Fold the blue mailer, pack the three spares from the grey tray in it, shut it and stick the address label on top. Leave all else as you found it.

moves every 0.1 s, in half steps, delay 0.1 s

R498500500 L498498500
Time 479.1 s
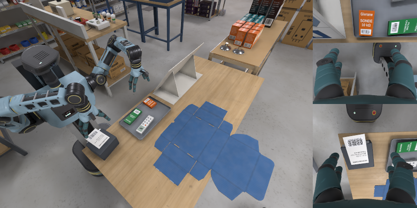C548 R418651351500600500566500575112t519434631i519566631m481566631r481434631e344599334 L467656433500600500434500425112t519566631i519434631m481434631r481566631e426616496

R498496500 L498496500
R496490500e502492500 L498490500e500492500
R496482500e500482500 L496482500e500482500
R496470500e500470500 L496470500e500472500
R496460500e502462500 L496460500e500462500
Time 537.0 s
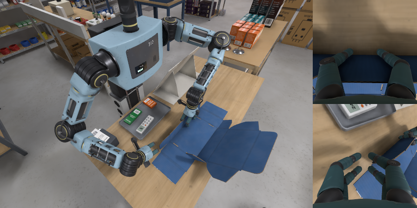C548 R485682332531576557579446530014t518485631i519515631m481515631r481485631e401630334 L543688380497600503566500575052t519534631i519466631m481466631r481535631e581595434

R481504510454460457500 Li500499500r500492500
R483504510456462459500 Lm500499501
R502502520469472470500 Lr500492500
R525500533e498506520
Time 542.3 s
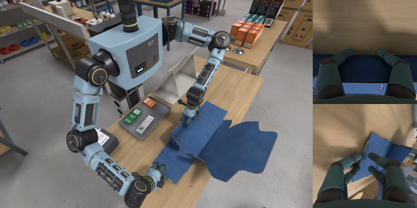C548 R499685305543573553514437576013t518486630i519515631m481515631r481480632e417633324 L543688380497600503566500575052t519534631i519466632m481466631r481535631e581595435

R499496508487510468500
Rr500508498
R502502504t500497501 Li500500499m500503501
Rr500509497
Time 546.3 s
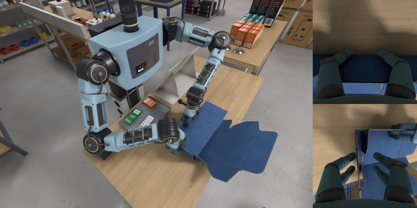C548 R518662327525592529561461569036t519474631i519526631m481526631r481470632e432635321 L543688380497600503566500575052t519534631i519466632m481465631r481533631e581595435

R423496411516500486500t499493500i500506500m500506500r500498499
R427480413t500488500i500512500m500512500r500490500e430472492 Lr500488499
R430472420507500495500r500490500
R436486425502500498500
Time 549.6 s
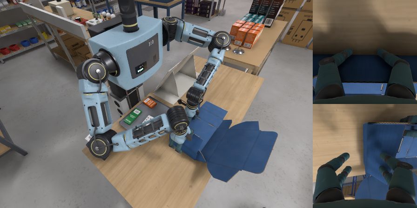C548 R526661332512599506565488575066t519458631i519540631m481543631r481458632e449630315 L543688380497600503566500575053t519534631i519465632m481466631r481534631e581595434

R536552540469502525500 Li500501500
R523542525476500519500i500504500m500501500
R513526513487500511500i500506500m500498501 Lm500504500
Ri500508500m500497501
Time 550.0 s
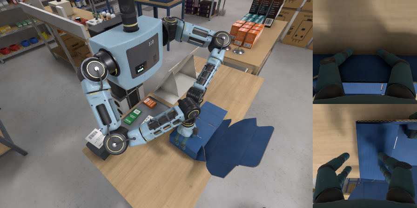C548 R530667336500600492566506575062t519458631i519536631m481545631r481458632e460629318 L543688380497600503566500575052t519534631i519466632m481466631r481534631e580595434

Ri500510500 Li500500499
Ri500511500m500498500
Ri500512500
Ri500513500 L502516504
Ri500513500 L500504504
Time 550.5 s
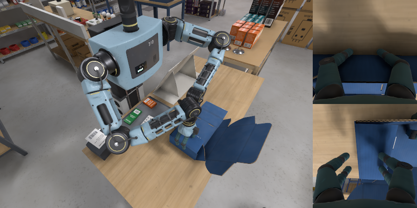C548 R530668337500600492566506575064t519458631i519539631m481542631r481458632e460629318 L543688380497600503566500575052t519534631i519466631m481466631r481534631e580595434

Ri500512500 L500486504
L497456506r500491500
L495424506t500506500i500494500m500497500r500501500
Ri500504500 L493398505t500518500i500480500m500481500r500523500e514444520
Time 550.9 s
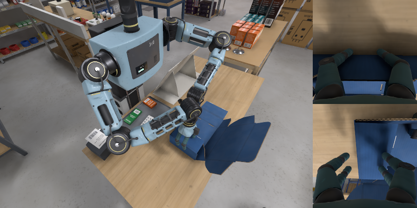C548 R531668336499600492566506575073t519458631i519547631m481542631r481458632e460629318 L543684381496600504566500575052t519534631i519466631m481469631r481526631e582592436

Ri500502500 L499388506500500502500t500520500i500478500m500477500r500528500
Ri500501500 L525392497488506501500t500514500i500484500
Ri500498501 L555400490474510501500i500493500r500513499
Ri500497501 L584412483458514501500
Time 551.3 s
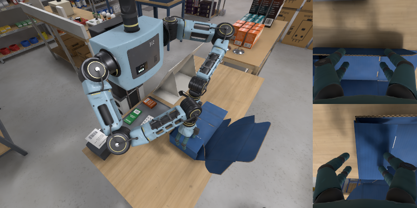C548 R531668336500600492566506575075t519458631i519550631m481542631r481458632e460629318 L545667380495600500567503574091t519553631i519446631m481448632r481551632e584583444

Ri500495501 L605420479447516502500
Ri500494501 L615424476443518502500
Ri500493500 L620426473441518502500
Ri500493500 L622428473440518499500
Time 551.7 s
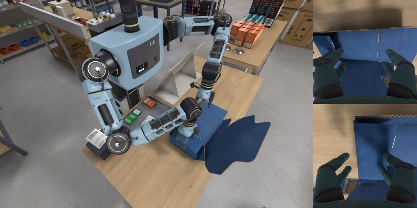C548 R531668337500600492566506575074t519458631i519548631m481542631r481458632e460629318 L561654376492596473573524564093t519554631i519445631m481446631r481554631e583580464

Ri500492500 L622430471440518499500
Ri500492500 L622430473440518499500
L622430471440518499500
Ri500493500 L624432471437518501500
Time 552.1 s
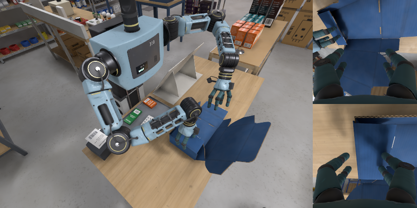C548 R531668337500600492566506575069t519458631i519544631m481542631r481458632e460629318 L580643371486582445578543545093t519554631i519445631m481446631r481554631e580582476

L624430471438518499500
L624432471438516499500e504528486
L623434465437514501500e510536463
L612446448445508506500e518546432
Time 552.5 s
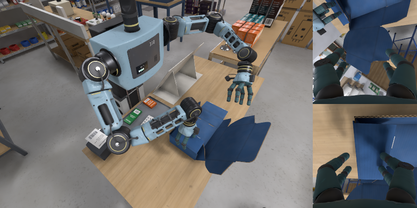C548 R531668337500600492566506575067t519458631i519541631m481542631r481458632e460629318 L600632366478560423581555520093t519554631i519445631m481446631r481555631e580586475

L597464424454498513500e516562407
Ri500497501 L569494399471486523500e510570390
L539520382488476533500e503564384
Ri500498501 L510536372500472536500e499548383
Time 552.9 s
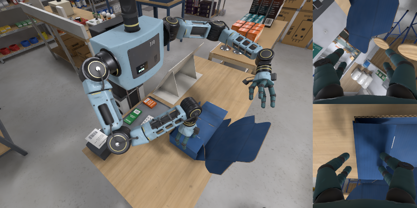C548 R531668337500600492566506575067t519458631i519541631m481542631r481458632e460629318 L616626354475539411576564507093t519554631i519445631m481446631r481554631e582595459

L482536369504472533500e495530395
L451522378e495514417
L423504397503490508500
L409480446501504494500
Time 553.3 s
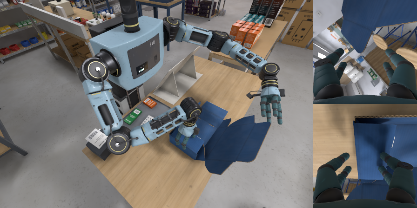C548 R531668337500600492566506575067t519458631i519541631m481542631r481458632e460629318 L614631334480537409563576517093t519554631i519445631m481446631r481554631e581599446

Ri500498501 L408464494496514481500
L416456533493522471500
Ri500498500 L422458552492528467500
R498500500 L423462558490532465500e501484566
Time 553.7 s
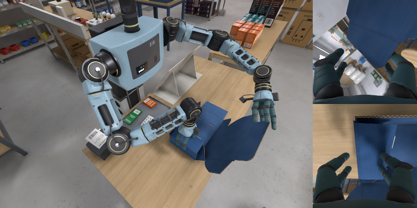C548 R531668337500600492566506575067t519458631i519541632m481542631r481458632e460630318 L601626332478537410571569511093t519554631i519445631m481446631r481554631e582597454

L423466560490534463500
L421472562488534462500
Ri500499500 L420476566488534462500
L420480568488536464500
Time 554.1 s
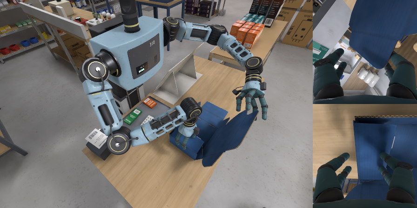C548 R531668337499600492566506575067t519458631i519541631m481542631r481458632e460630318 L590621342471537412585553494093t519554631i519445631m481446631r481554631e581594465

L420484572488536464500
Ri500500499 L419490574486536466500e481494562
L419496576486534466500e479488564
L419502576485534468500
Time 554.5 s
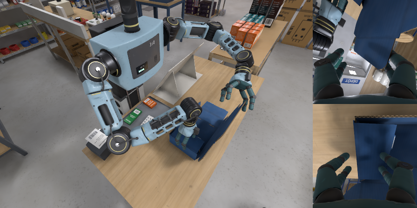C548 R531668337499600492566506575067t519458631i519541631m481542631r481458632e460629318 L578618354463537415591535475093t519554631i519445631m481446631r481554631e578593476

Ri500500501 L422504572485532470500
Ri500500501 L442502552490524479500
L464502530
Ri500501501 L483500512499508494500
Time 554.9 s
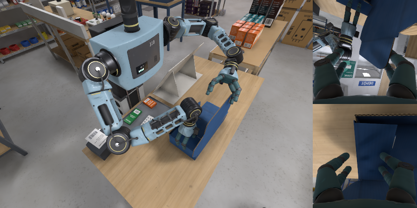C548 R531668337500600492566506575067t519458631i519541631m481542631r481458632e460629318 L567619364456537418590519460093t519554631i519445631m481446631r481554631e575591484

hold
L494500501
Ri500502500
hold
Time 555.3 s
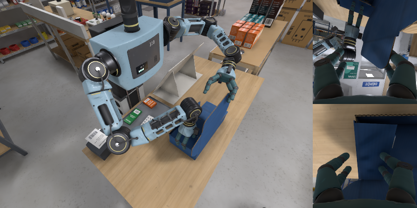C548 R531668337499600492566506575067t519458631i519541631m481542631r481458632e460629318 L566619365455538419589517458093t519555631i519445631m481446631r481554631e575591484

R498506500t500501500i500499500m500498500r500501500
R500522498498502500500t500505500i500492500m500492500r500507500
R500536496496502502500t500512499i500482498m500482498r500517498
R498544496494502499500t500523496i500465492m500466492r500535492
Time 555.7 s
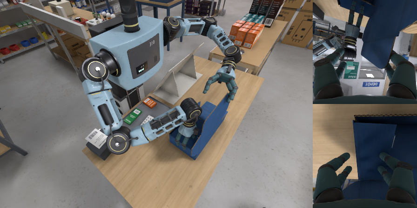C548 R531670337499600492566507575058t519463631i519537631m481536631r481464631e460630318 L566619365455538419589517458093t519554631i519445631m481446631r481554631e575591484

R494544495494500497500t500526493i500462488m500464488r500536488
R492540497t500519495i500472490m500475491r500528491
R492536497496500498500t500509499i500489498m500490498r500513497
R494532497496500498500t500500502i500505504m500503503r500500502
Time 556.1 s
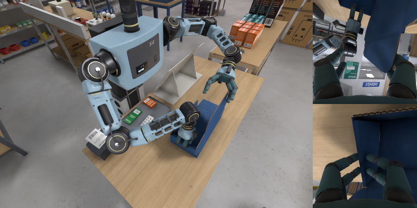C548 R531676336501599489567508574009t519483627i519509624m481510624r481486626e458631319 L566619365455538419589517458093t519554631i519445631m481446631r481554631e575591484

R496530500i500506504m500504503
R494530497498500498500t500500499i500502500m500501500r500501499
R494522495t500500498m500499498r500500498
R492518495498500498500t500499498i500498497m500499498r500500498
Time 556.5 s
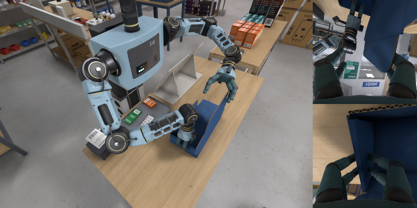C548 R531679336502599487567508574016t519481628i519513626m481514626r481483628e457631319 L566619365455538419589517458093t519554631i519445631m481446631r481554631e575592484

R492518497t500498502i500504503m500505504r500499502
R492518495t500506501i500495501m500495502r500511499
R492516495498500498500t500517496i500481494m500480494r500525491 L503498494500500502500
R492514495t500524489i500467481m500467481r500535480 L516496482503496506500
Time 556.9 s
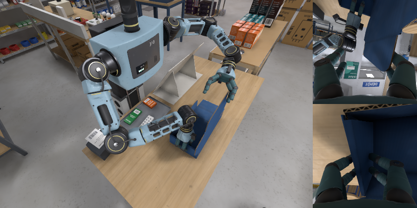C548 R530681335503599487567508574017t519481629i519514628m481516628r481484629e456632319 L566619365455537419589517458093t519554631i519445631m481446631r481554631e575592484

R492516495498500496500t500525488i500464477m500464477r500537477 L537496476505494509500
R492516495495500491500t500525487i500465476m500464476r500537475 L563496493505492509500
R491512493492498485500i500467478m500466478r500537475 L584498519505492509500t500492500i500508500m500508500r500492500
R489502495489498473500t500521490i500475484m500472482r500533478 L593498547t500488500i500511500m500511500r500488500
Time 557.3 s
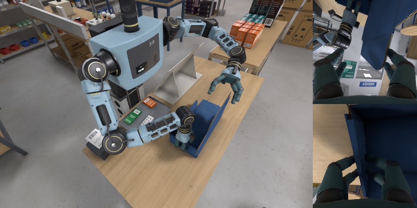C548 R530682335507599484567507574002t518487627i519505624m481508625r481489627e453632319 L575618364456537419589523462091t519553631i519446631m481447631r481554631e576593481

R487498494484498462500t500519491i500477486m500474484r500531480 L588500558504494504500t500488500i500511500m500511500e492486521
R487496494475496453500t500518492 L571502550504494504500t500489500i500511500m500511500r500489500e494486515
R486496496466496448500t500517493i500478488m500474483r500531480 L552504538506494505500t500488500i500511500m500511500r500488500
R488498499458498445500t500515495i500479490m500476484r500529481 L539512526509492507500t500488500i500511500m500511500r500488500
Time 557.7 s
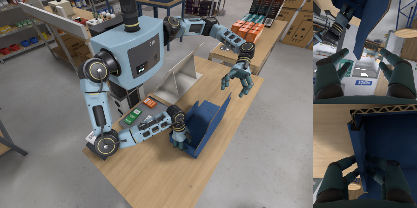C548 R529681334528593474567501574002t519488626i519506625m481508628r481489629e444632317 L587619372457538418590526465062t519538631i519459631m481460631r481540631e575591484

R490500501456498445500t500519492i500474484m500470478r500535474 L534518522513490507500t500488500i500512500m500511500r500488500
R492498503461498451500t500521490i500470480m500468475r500536472 L532524518517486510500t500488500i500512500m500512500r500488500
R492500503470498462500m500467473r500536471 L527528513521486510500t500488500i500512500m500512500r500488500
R494502499481498476500m500467472r500537470 L523532509523484513500t500489500i500513500m500513500r500487500
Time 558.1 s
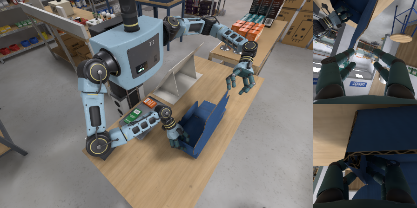C548 R528679334548576457567500575002t518488627i519506625m481508628r481489629e436633318 L593622376460542419590534473034t519523631i519473632m481473632r481526631e575590485

Ri500471481 L520534504525484513500t500494500i500512500m500511500r500492500
R496508496 L520534502525482513500t500496500i500506500m500506500r500494500
L518534502523482513500t500498499i500502499m500503499r500497499
L516534502523482513500t500499500i500502500m500502500r500497500
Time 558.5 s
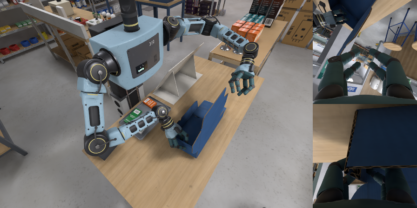C548 R528679334551573455566499575002t518488627i519506625m481508628r481489629e434633319 L597628376464550421589543487018t519516631i519482631m481483631r481518631e575591483

L514532502523484513500
L516532502525484513500i500502500
L516532502525484513500m500501500
Rt500520490i500472482m500466471r500537469 L516534502525482513500
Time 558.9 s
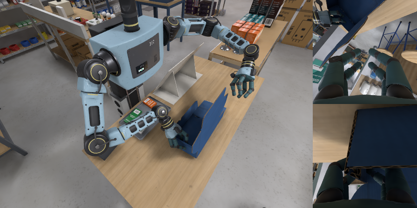C548 R528679334552573455566499575002t518488627i519506625m481508628r481489629e434633319 L600634377467557425586551501016t519516631i519484631m481484631r481516631e576591481

L516534502523482513500
L516532504523482513500
L516532502523484513500
L516532502525484513500
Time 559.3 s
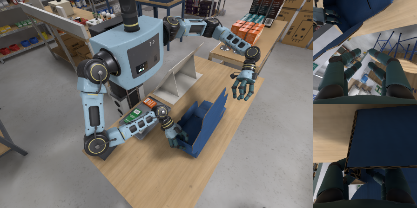C548 R528679334552573455566499575002t518488627i519506625m481508628r481489629e434633319 L603640378469564430581556515016t519516631i519484631m481484631r481516631e577592479

L516534502525484513500
L518534502525482513500
Rt501519491i500472483m500466470r500537468 L518534502523482513500e511500473
L516534502523482513500e511498473
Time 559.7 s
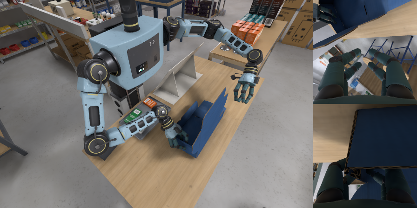C548 R528679334552573455566499575002t518488627i519506625m481508628r481489629e434633319 L606646378470571436575559530016t519516631i519484631m481484631r481516631e579592475

L516532502523484513500
L518532502525484513500
L518532502525484513500
L516534502525484513500
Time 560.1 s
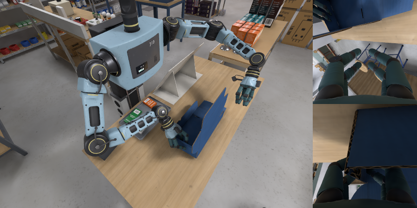C548 R528679334552573455566499575002t519488627i519506625m481508628r481489629e434633318 L609651379470576443567560545016t519516631i519484631m481484631r481516631e581593470

Rt500519492i500473484m500465469r500538467 L514530502521484510500
L508520501
L504510500508494503500
hold
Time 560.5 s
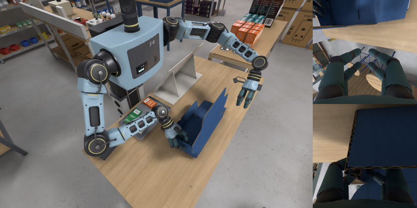C548 R528679334551573455566499575002t518488627i519506625m481508628r481489629e434633318 L611655380470580448561558554016t519516631i519484631m481484631r481516631e581593466

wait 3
Ri500473485m500465468r500538466
hold
L496498496
hold
hold
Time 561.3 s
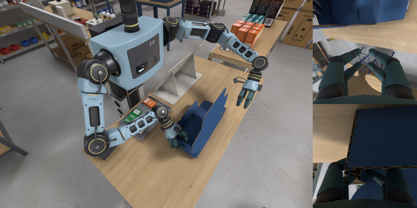C548 R528679334552573455566499575002t518488627i519506625m481508628r481489629e434633318 L611656379470580448560558555016t519516631i519484631m481484631r481516631e581593466

hold
R498516496t500518493m500465467r500538465
R498524496t500513496i500480491m500470474r500533473
R496530498t500507499i500488497m500476481r500527480
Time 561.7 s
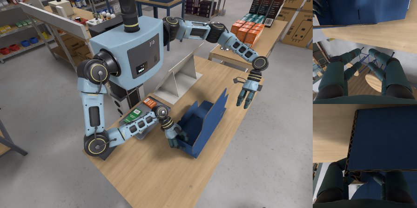C548 R528680334552573455566499575002t518488627i519506625m481508628r481489629e434634319 L611656379470580448560558555016t519516631i519484631m481484631r481516631e581593466

R494532499t500503501i500496501m500483488r500521486
R494526499t500501501i500498501m500487492r500516490 L496498500
R496522500t500500501i500499501m500491495r500512493
Rt500499500i500499500m500493496r500509495
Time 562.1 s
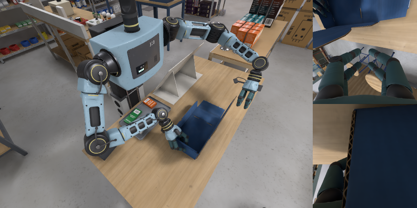C548 R528683333553572454566499575006t518486629i519508628m481509627r481489628e434634319 L611655379470580448560558555016t519516631i519484631m481484631r481516631e581593466

Rt500501499i500498499m500498500r500505499
R494518499t500501499m500500501r500504499
Ri500500499r500503500
Rt501500500m500500501
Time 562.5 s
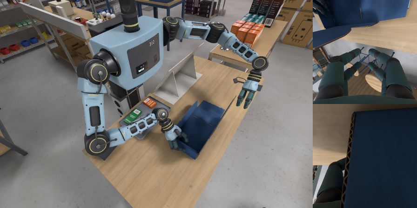C548 R528684333551573455566500575007t518485629i519509628m481510628r481487629e434634320 L611656379470580448560558555016t519516631i519484631m481484631r481516631e581593466

Ri500501500r500503499
Rt500502500i500498500m500498500r500505499
hold
R496510498t500503499i500496499m500496498r500507498
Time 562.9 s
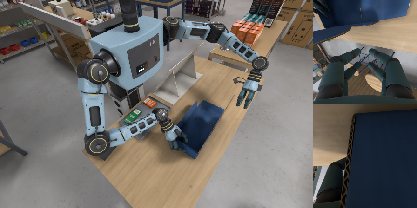C548 R528684334551573455566500575007t519486629i519509628m481510629r481488629e434634319 L611656379470580448560558555016t519516631i519484631m481484631r481516631e581593466

R498504498t500508497i500489495m500489495r500514494
R498498498t500511495i500484492m500484492r500519491
Rm500484492
R496498498495502493500t500510496m500484492
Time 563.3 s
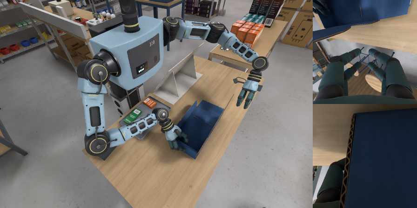C548 R528684334551573455566500575004t519487629i519508628m481509628r481489629e434634320 L611656379470580448560558555016t519516631i519484631m481484631r481516631e581593466

R489498495495510493500
R479500492496518496500
R471502491496524496500
R467502490498528498500
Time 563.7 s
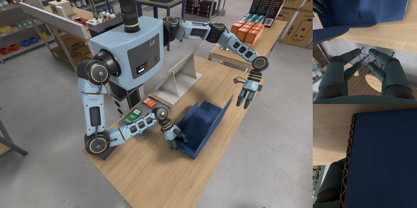C548 R526683333549572450572500570004t519488629i519508628m481510629r481489629e433635321 L611656379470580448560558555016t519516631i519484631m481484631r481516631e581593466

R465502492498530498500
R467502492498528498500
R476502495496522498500
hold
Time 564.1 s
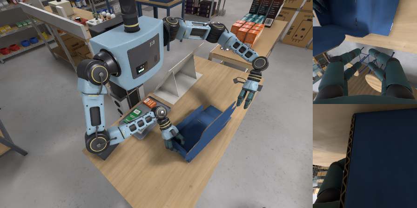C548 R521683331541572444581500558004t519488629i519508628m481510629r481489629e433637323 L611656379470580448560558555016t519516631i519484631m481484631r481516631e581593466

hold
R494502499498502498500
R496502500
hold
Rt500507497i500488494m500487494r500513494
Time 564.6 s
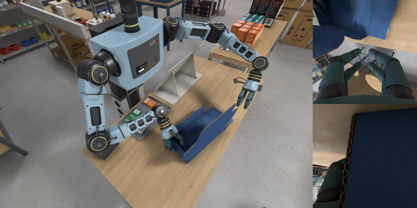C548 R520683331539572443583500556004t519487629i519508628m481510629r481489629e433637324 L611656379470580448560558555016t519516631i519484631m481484631r481516631e581593466

R496500500498498498500t500502499i500496498m500496498r500505498
Rt500499500i500501500m500501500r500499500
R496498500496496498500t500497500i500503500m500503500r500497500
R496498500496494498500t500497500i500503500m500503500r500497500
R496496500498494498500
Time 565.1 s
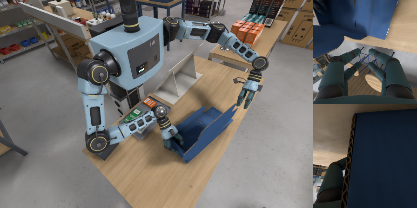C548 R520683331540572443582500558010t519485629i519511629m481512629r481486629e432637324 L611656379470580448560558555016t519516631i519484631m481484631r481516631e581593466

R496496500498494498500r500499500
R496496500498494498500t500501500i500501500m500501500
R498492498498494498500t500495501i500508501m500507501r500494501
R498482500500494498500t500493501i500511501m500509501r500492501
